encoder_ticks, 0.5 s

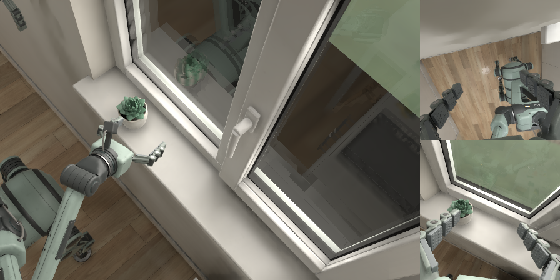R joints 15 129 25 98 -49 62 9, 506 -317 166, 80 22 -56, 27 -96 2, 116. L joints 164 19 -144 60 -27 115 -159, 467 215 145, 0 0 -100, 0 -100 0, 116. Torso joints 282. Camera 260 -694 1140, 34 23 -91, 72 -68 9
2219,3514,2331,3166,1487,2753,2146,116,3919,2259,413,2732,1745,3358,241,116,282

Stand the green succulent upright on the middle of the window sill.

2165,3517,2356,3283,1519,2694,2154,116,3919,2259,413,2732,1745,3357,242,116,282
